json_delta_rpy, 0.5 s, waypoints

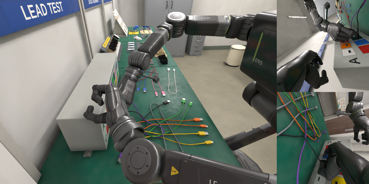R 646 18 40, 56 0 -83, 0 100 0, 8, tips 17 30 107, 18 63 108, 6 43 74, -10 41 63, -22 40 57. L 694 151 194, 91 -40 -12, 32 86 -40, 9, tips 18 -30 107, 18 -64 108, 6 -44 74, -10 -41 66, -21 -39 59. Base. Camera 569 463 431, -2 -83 -56, -100 4 -2

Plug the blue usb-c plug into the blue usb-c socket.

{"right": {"position": {"x": -94.1, "y": -158.3, "z": 14.6}, "rotation": {"roll": -0.5, "pitch": 3.4, "yaw": 23.3}, "grip": 0.06, "thumb": {"thumb_x": 0.0, "thumb_y": 1.8, "thumb_z": 0.0}, "index": {"index_x": 0.1, "index_y": -0.3, "index_z": 0.0}, "middle": {"middle_x": -0.1, "middle_y": 0.0, "middle_z": 0.2}, "ring": {"ring_x": 0.0, "ring_y": 0.1, "ring_z": 3.0}, "little": {"little_x": 0.5, "little_y": -0.9, "little_z": 3.1}}, "left": {"position": {"x": -0.5, "y": 0.6, "z": -0.7}, "rotation": {"roll": -0.2, "pitch": 0.3, "yaw": 0.1}, "thumb": {"thumb_x": 0.0, "thumb_y": -0.6, "thumb_z": -0.4}, "index": {"index_x": -0.1, "index_y": 0.9, "index_z": -0.6}, "middle": {"middle_x": -0.3, "middle_y": -0.3, "middle_z": 0.3}, "ring": {"ring_x": 0.0, "ring_y": -0.1, "ring_z": -0.5}, "little": {"little_x": 0.2, "little_y": 0.1, "little_z": -0.1}}, "base": {"forward": -0.3, "left": 0.0, "turn_left": 0.0}}
